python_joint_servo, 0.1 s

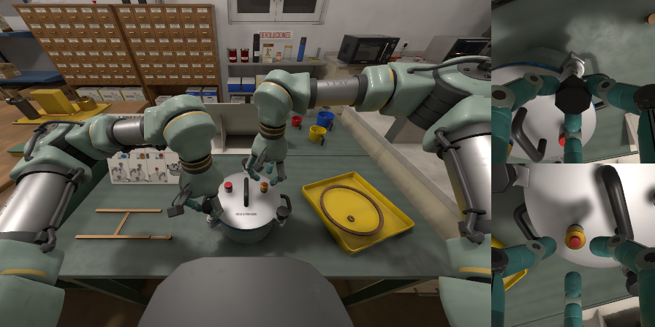R joints 111 23 -101 106 -102 99 -166, 447 -63 205, 0 0 -100, 81 59 0, 37, tips 0 -27 146, 23 13 146, -23 13 146. L joints 90 28 -72 130 -126 131 157, 350 97 194, 0 1 -100, -21 98 1, 30, tips 0 23 146, 20 -12 146, -20 -12 146. Torso joints 325. Base. Head 0 42. Camera 110 -1 566, 74 0 -68, 0 -100 0
right.servo_j([1.942, 0.396, -1.762, 1.851, -1.785, 1.731, -2.904])
right.gripper.move(0.037)
right.move_thumb(0.000, -0.027, 0.146)
right.move_index(0.023, 0.013, 0.146)
right.move_middle(-0.023, 0.013, 0.146)
left.servo_j([1.579, 0.493, -1.263, 2.261, -2.197, 2.283, 2.745])
left.gripper.move(0.030)
left.move_thumb(0.000, 0.023, 0.146)
left.move_index(0.020, -0.012, 0.146)
left.move_middle(-0.020, -0.012, 0.146)
torso.move(0.325)
base.move(0.000, 0.000, 0.000)
head.move(0.000, 0.738)

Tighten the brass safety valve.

right.servo_j([1.942, 0.397, -1.761, 1.852, -1.785, 1.730, -2.904])
left.servo_j([1.569, 0.494, -1.267, 2.263, -2.203, 2.276, 2.746])
left.gripper.move(0.015)
left.move_thumb(0.000, 0.011, 0.141)
left.move_index(0.005, -0.004, 0.139)
left.move_middle(-0.005, -0.003, 0.138)
head.move(-0.001, 0.739)
